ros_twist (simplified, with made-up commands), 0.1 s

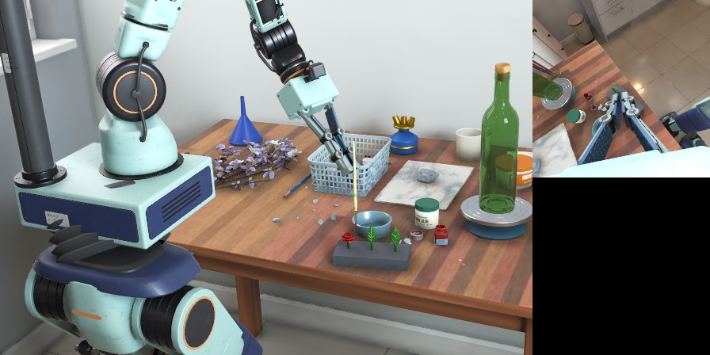R 269 -292 192, -22 -59 -78, -93 36 -1, 4. Base. Camera -1011 -832 745, 81 45 -38, 46 -88 -7

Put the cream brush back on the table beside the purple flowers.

twist: {linear: {x: 0.000, y: 0.000, z: 0.051}, angular: {x: 0.00, y: 0.00, z: 0.00}}
gripper: {position: 0.000}
cmd_vel: {linear: {x: 0.000, y: 0.000}, angular: {z: 0.00}}
